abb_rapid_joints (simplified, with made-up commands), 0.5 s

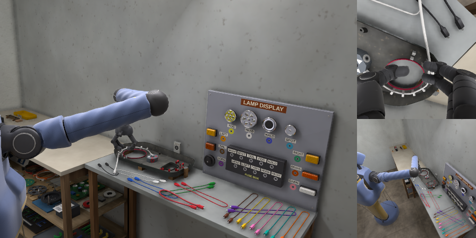R joints -14 106 12 113 -73 6 52, 613 -651 89, 18 -3 -98, 39 92 4, 28, tips 0 -27 158, 15 23 160, -15 23 160. Torso joints 594. Base. Camera -1273 -596 832, 94 -19 -28, -19 -98 4
MoveAbsJ [-13.7,106.0,11.5,112.9,-72.9,6.4,52.1], v10, fine, tool0;
g_MoveTo 27.7;
Set_thumb [0.0,-27.3,158.5];
Set_index [15.2,23.0,160.1];
Set_middle [-15.2,22.8,160.0];
Set_torso [594.2];
Set_base [0.0,0.0,0.0];

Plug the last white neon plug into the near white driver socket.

MoveAbsJ [1.9,97.8,3.5,118.5,-80.4,0.8,50.3], v150, fine, tool0;
g_MoveTo 24.3;
Set_thumb [0.0,-25.2,158.5];
Set_index [15.2,21.7,159.9];
Set_middle [-15.2,21.6,160.0];
